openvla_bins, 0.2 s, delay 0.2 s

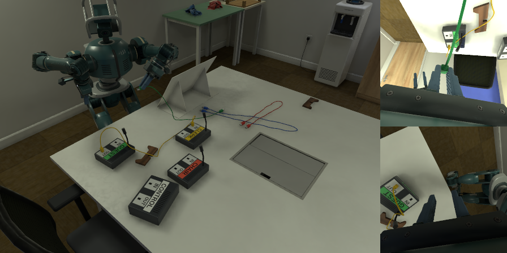R -516 -135 1358, -20 58 79, -54 -74 41, 35. L -237 -202 1387, -59 80 13, 53 50 -68, 14. Base. Camera 983, 0 -80 -60

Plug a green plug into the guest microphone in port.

128 128 128 128 128 128 81 128 128 128 128 128 128 18 125 122 125
